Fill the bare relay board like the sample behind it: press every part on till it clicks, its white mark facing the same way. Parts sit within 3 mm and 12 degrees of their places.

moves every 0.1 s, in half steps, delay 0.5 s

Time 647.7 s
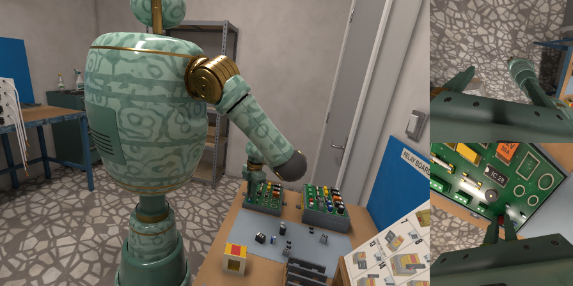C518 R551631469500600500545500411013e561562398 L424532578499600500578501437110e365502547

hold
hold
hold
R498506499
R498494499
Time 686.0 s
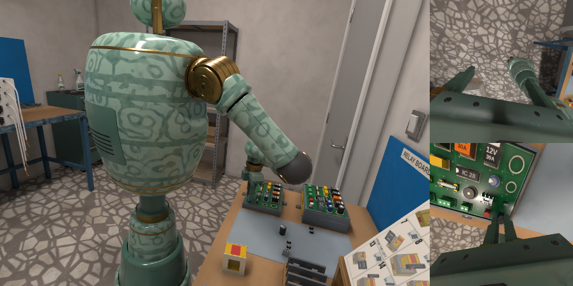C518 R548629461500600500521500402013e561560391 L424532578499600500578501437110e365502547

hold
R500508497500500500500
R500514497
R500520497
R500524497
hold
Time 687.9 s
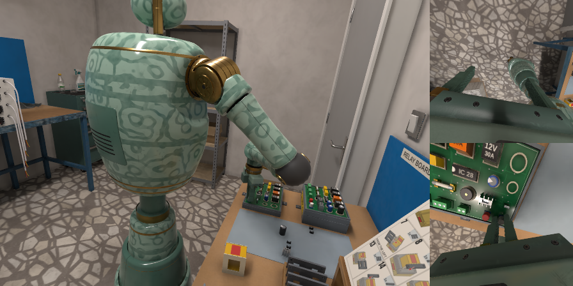C518 R548631461500600500521500402013e560561391 L424532578499600500578501437110e365502547

R500506497498500499506
hold
hold
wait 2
R500474500
R500452497
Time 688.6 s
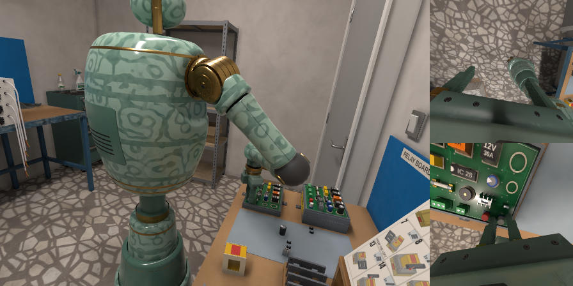C518 R548632461500600500521500402019e560561391 L424532578499600500578501437110e365502547

R505452484500506500500
R510470460500512500511
R520486427500522500500
R530496402500530500500
R535500388500534500500
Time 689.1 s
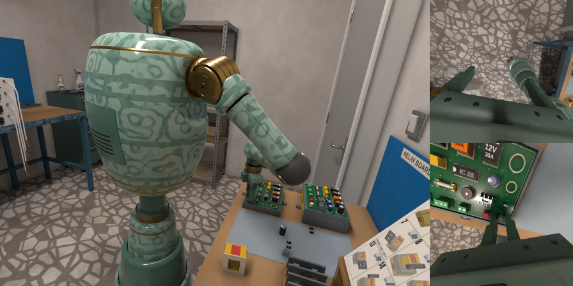C518 R548629461500600500521500402019e560561391 L424532578499600500578501437110e365502547

R536500387500536500500
R535498388500534500500
R535498388500534500500
R535500388502534501500
R535502388502536501500
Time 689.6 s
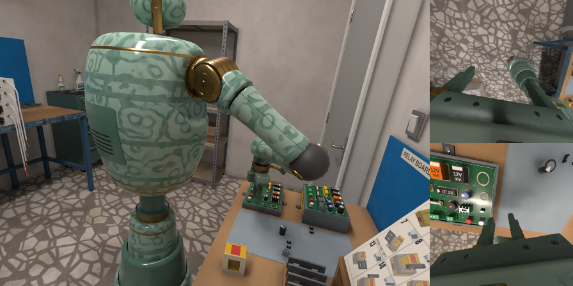C518 R553623445501600500503500400030e564550378 L424532578499600500578501437110e365502547

R534504390500536500500
R532508399500532500500
R524516423499524502500
R515522451499516502500
R505526476
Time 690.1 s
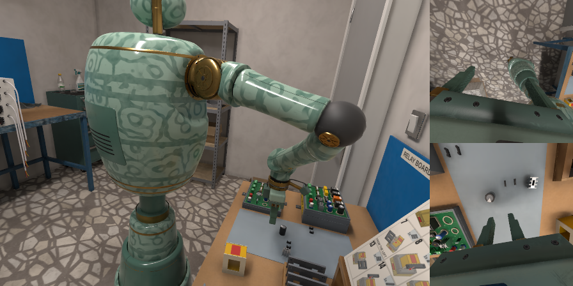C518 R562624415500600501472501404030e567523362 L424532578499600500578501437110e365502547

R502524494
R500516500
hold
hold
hold
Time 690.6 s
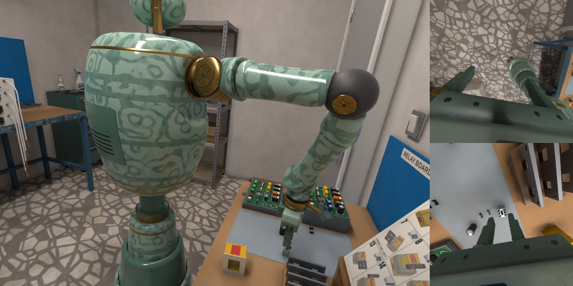C518 R569628395500600500451500413030e568507361 L424532578499600500578501437110e365502547

hold
R500510500501498498500
R501522498501496498500
R501530498
R500530500
R500520500
hold
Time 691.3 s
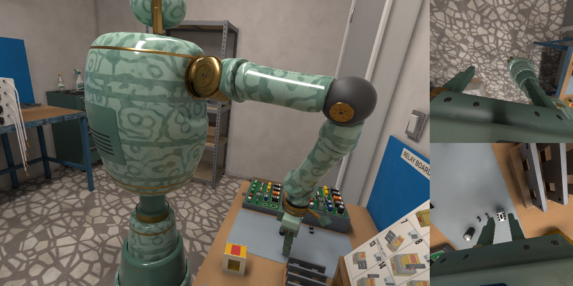C518 R569630395500600500451500413030e568511361 L424532578499600500578501437110e365502547

R500500500
R500500500500500500470
hold
hold
hold
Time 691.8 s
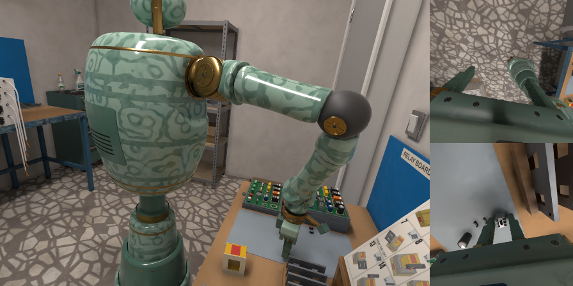C518 R569637395500600500452500412030e566517360 L424532578499600500578501437110e365502547

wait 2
R500460500
R498422503500498500500
R495418516499486502500
R489438537499470502500
R483464568500446500500
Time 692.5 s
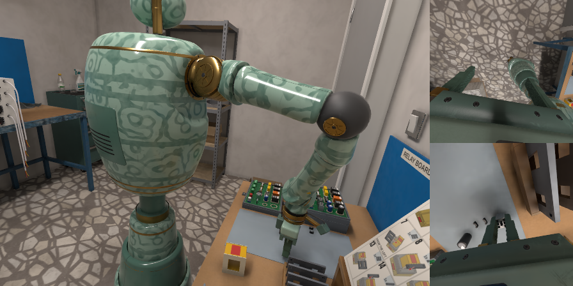C518 R569637395500600500453500412017e566518360 L424532578499600500578501437110e365502547

R480484593500428500500
R479496607500418500500
R477498609500416500500
R477500609500414500500
R477500609500414500500
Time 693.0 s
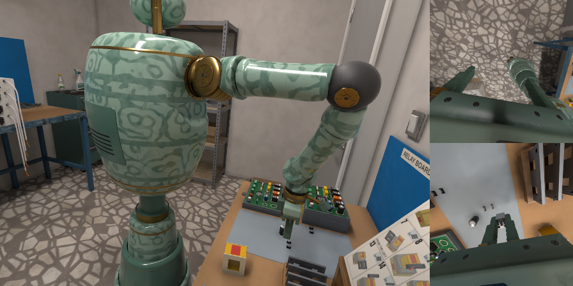C518 R568621400500600500466500406017e569504362 L424532578499600500578501437110e365502547

R479500610500416500500
R479500607498416499500
R477502606498418499500
R480506598500422500500
R486508575500442500500
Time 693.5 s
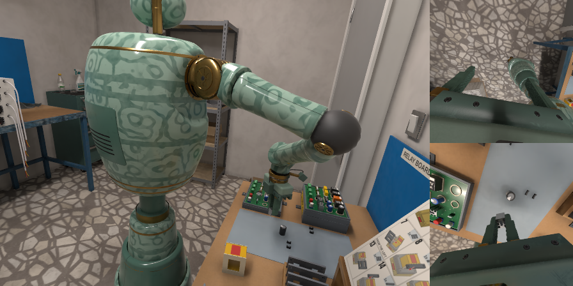C518 R562620428500600500539501408017e566527362 L424532578499600500578501437110e365502547

R490512546501464498500
R495518519501482498500
R499522504
R500516500
hold
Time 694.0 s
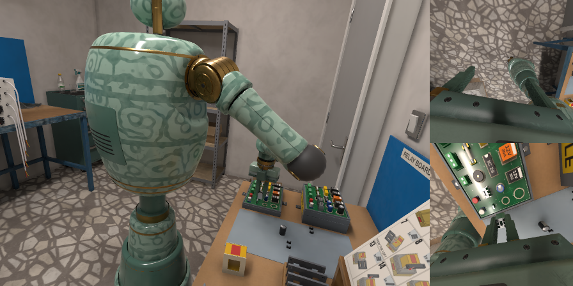C518 R557621455500600500591500458017e564552381 L424532578499600500578501437110e365502547

hold
hold
hold
hold
hold
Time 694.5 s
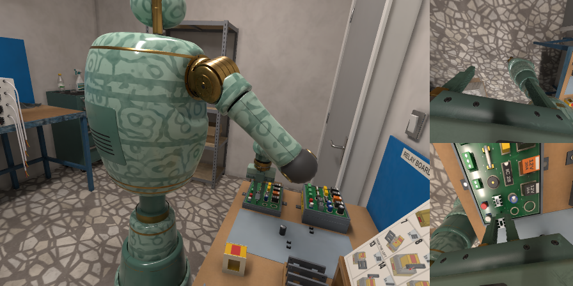C518 R556625459500600500595500469017e562557387 L424532578499600500578501437110e365502547

R500500497
R500502497
R501506498
R500508500
R500512500
R498514499
R498510499
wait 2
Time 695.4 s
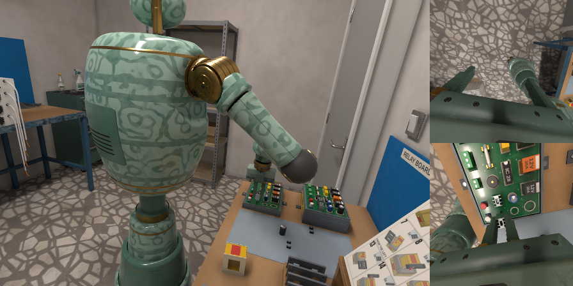C518 R556626459500600500595500468017e562557387 L424532578499600500578501437110e365502547

hold
R500508500
R501516498
R501516498
R500510500
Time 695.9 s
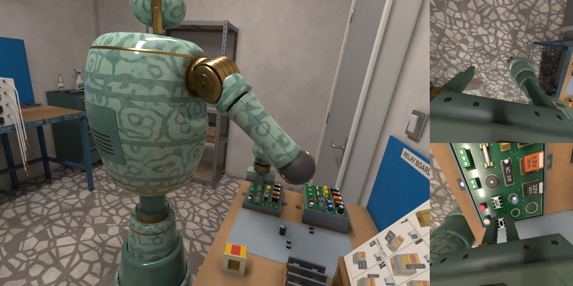C518 R556628459500600500595500468017e561558387 L424532578499600500578501437110e365502547

hold
hold
R500510500
R500516500
R501522498
R501526498
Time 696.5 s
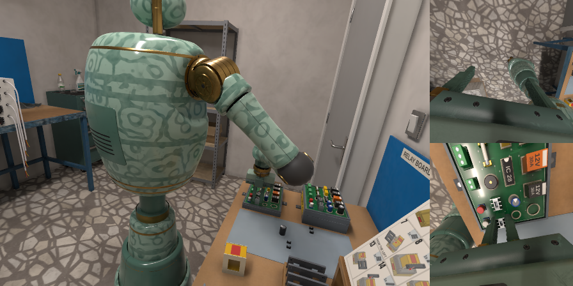C518 R556631459500600500595500468017e560559388 L424532578499600500578501437110e365502547

R501526498
hold
hold
hold
hold
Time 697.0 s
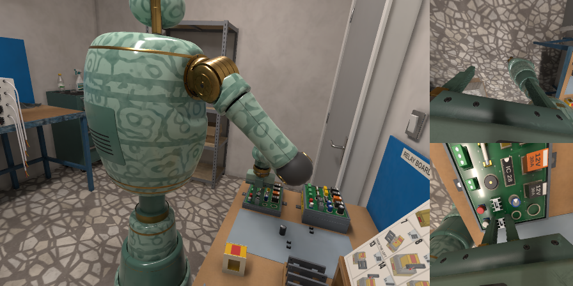C518 R556631459500600501595500468017e560560388 L423532578499600500578501437110e365502547

R500508497
R500494497
R498492499
R500492500
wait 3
R498502499
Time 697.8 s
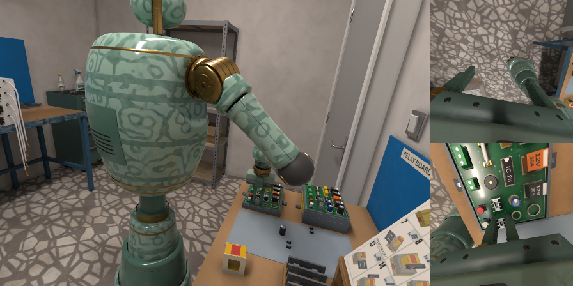C518 R556631459500600500595500468017e561560388 L424532579499600500578501437110e365502547

R498506499501500498510
R498504499500500500506
hold
hold
hold
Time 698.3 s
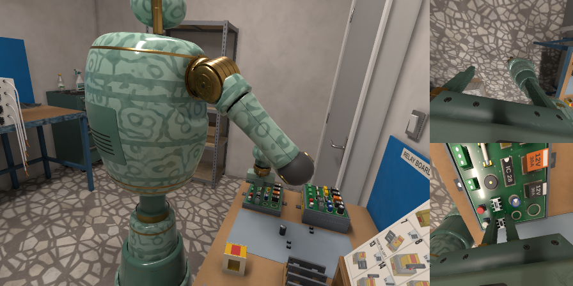C518 R556631459500600500595500468017e561559388 L424532578499600500578501437110e365502547

R500500500
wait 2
R500474500
R502450497500502500500
R512452484500506500500
R525470464500510500505
R549486436500518500500
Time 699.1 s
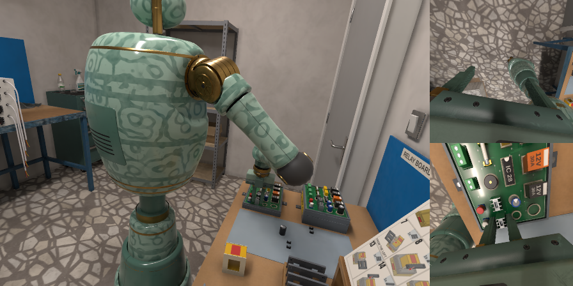C518 R556632459500600500595500468023e560560388 L424532578499600500578501437110e365502547

R570496412500526500500
R579500399500530500500
R580498398500530500500
R579498399500530500500
R581498401500530500500
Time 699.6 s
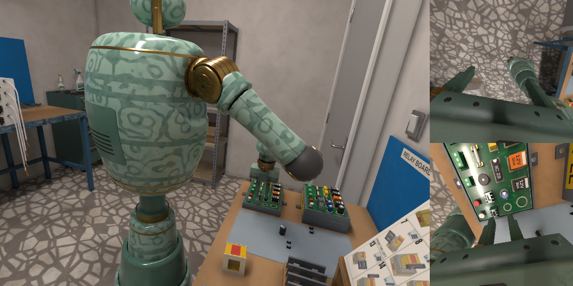C518 R560623454500600500593500463028e564554384 L424532578499600500578501437110e365502547

R581498401500530500500
R582498399500530500500
R580500398500530500500
R579500399500530500500
R578504401500530500500
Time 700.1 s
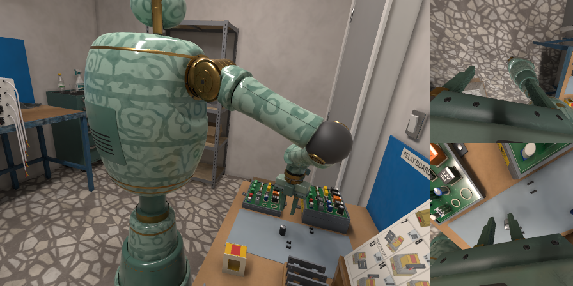C518 R580623428500600500580500440028e567534367 L424532578499600500578501437110e365502547

R573510407500528497500
R555520428498520499500
R533526457500512500500
R515528481500506500500
R504526495
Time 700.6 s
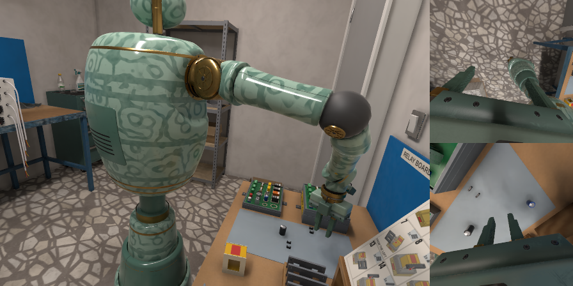C518 R601623402499600500560501420028e568518362 L424532578499600500578501437110e365502547

R500516500
hold
R500500500
hold
hold
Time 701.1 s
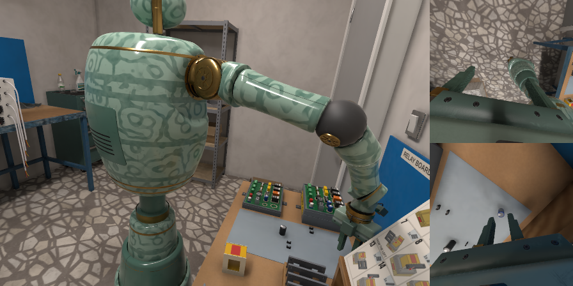C518 R612629389499600501549501413028e567522362 L424532578499600500578501437110e365502547

R501510498500502500500
R503522500500504500500
R502530501500504500500
R502530501
R500520500
R500508500
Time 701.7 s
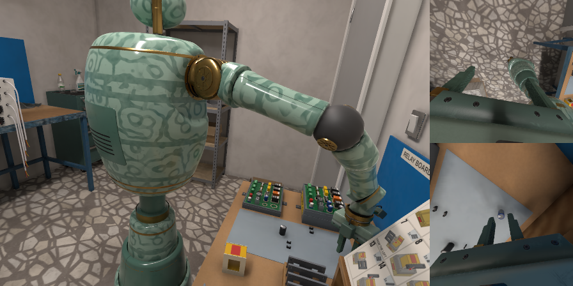C518 R612631389500600500549500413028e567524362 L424532578499600500578501437110e365502547

hold
hold
R498500499500500500472
hold
hold
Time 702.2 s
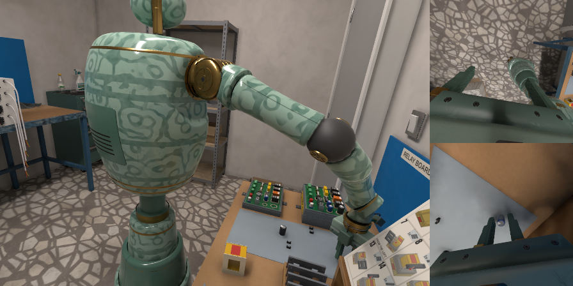C518 R612637389500600500547500412028e566532364 L424532578499600500578501437110e365502547

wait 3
R500462500
R498428503
R488426516500504500500
R475454533500508500500
R454478560500516500500
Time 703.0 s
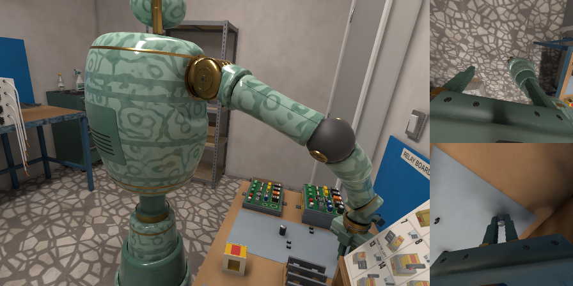C518 R612637389500600500547500412014e566532364 L424532578499600500578501437110e365502547

R440492582502520501500
R430500595502524501500
R430502598502524501500
R430500598500526500500
R432500596500526500500
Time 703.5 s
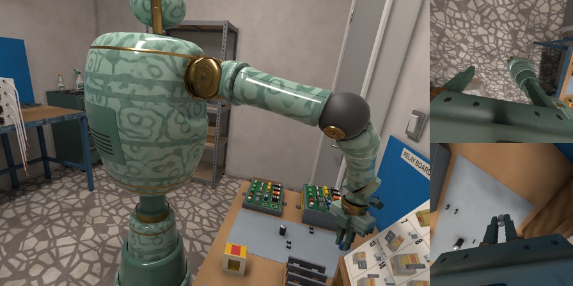C518 R609624393501600500544499410014e568518362 L424532578499600500578501437110e365502547

R430500595502526501500
R429500597502524501500
R429500597500524500500
R432502596500526500500
R433504595502524501500
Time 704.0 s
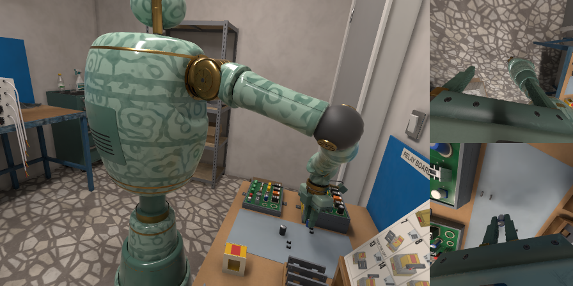C518 R591624418500600500523500403014e568525363 L424532578499600500578501437110e365502547

R436506587502522501500
R452508566500518500500
R471512541500512500500
R487518517
R495522504
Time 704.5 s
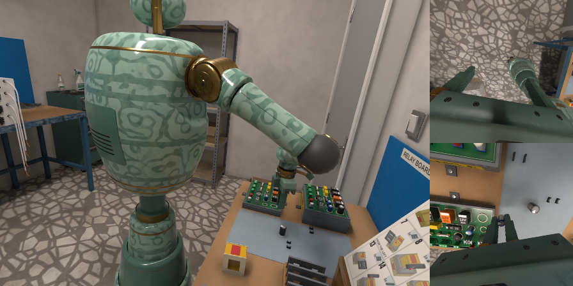C518 R573624443500600500501500400014e566543373 L424532578499600500578501437110e365502547

R498516499
hold
hold
R500500500
hold
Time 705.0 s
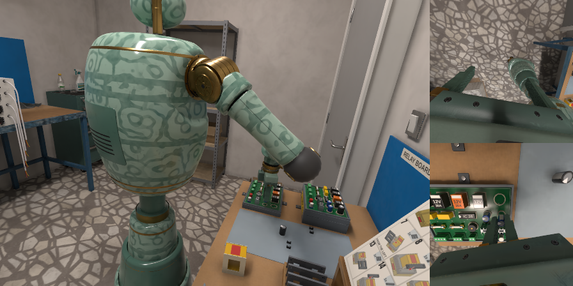C518 R564627456500600500490500400014e563555385 L424532578499600500578501437110e365502547

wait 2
R500502500
R500504500501498498500
R500506500
R500508500
R501510498
R500510497
R498506499
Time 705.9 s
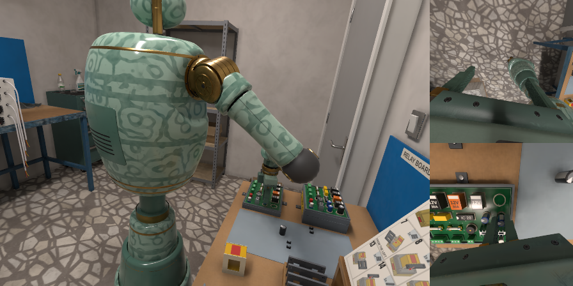C518 R564629456500600500491500400014e562556385 L424532578499600500578501437110e365502547

hold
hold
R500510500
R500514500
R500520497
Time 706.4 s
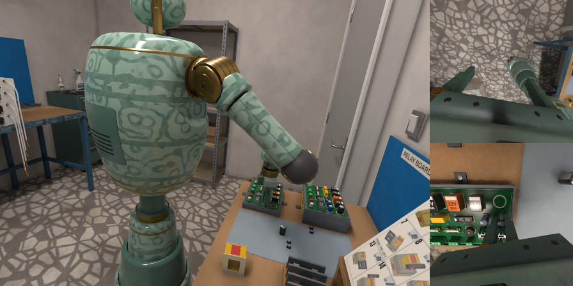C518 R564631456500600500492501400014e562557385 L424532578499600500578501437110e365502547

R500522500
hold
hold
hold
hold
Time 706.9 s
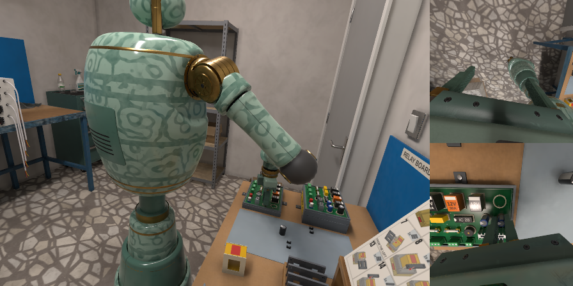C518 R564631456501600500492500400014e562557386 L424532578499600500578501437110e365502547

hold
R498506499
R498494499
R498492499
hold
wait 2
